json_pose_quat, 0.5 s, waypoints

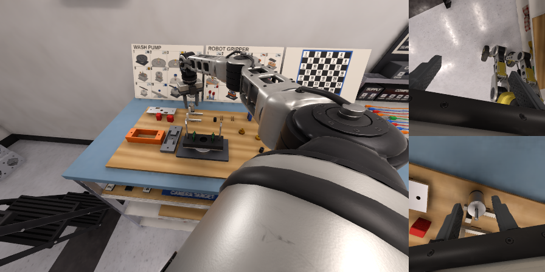R 538 -502 55, 0 0 -100, -45 -89 0, 48. L 288 365 328, 0 0 -100, 0 -100 0, 110. Base. Head -51 45. Camera 92 -63 441, 45 -55 -70, -77 -63 0
{"right": {"position": [0.538, -0.502, 0.055], "rotation": [0.000, 0.973, -0.230, -0.001], "gripper": 0.048}, "left": {"position": [0.288, 0.365, 0.328], "rotation": [0.000, 1.000, 0.001, 0.000], "gripper": 0.110}, "base": [0.000, 0.000, 0.000], "head": [-0.885, 0.781]}

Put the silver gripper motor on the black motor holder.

{"right": {"position": [0.538, -0.502, 0.052], "rotation": [0.000, 0.973, -0.230, 0.000], "gripper": 0.008}}
